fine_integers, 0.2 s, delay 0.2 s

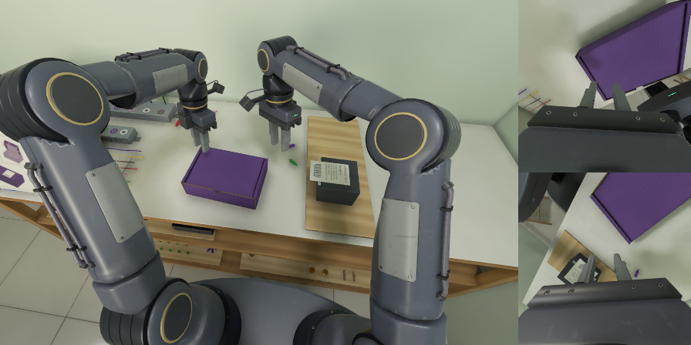R 498 36 935, -18 -11 -98, 66 72 -20, 33. L 488 264 898, -17 1 -99, -55 -83 9, 30. Base. Camera 46 14 1403, 59 10 -80, 17 -98 0
49760,3555,93535,-11032,-27933,2551,3327,48804,26422,89838,29545,-8994,-2592,2981,0,0,0

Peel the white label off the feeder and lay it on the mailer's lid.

48633,605,93038,-5985,-30848,7101,3327,48769,26446,89851,29593,-8955,-2555,2981,1,1,1
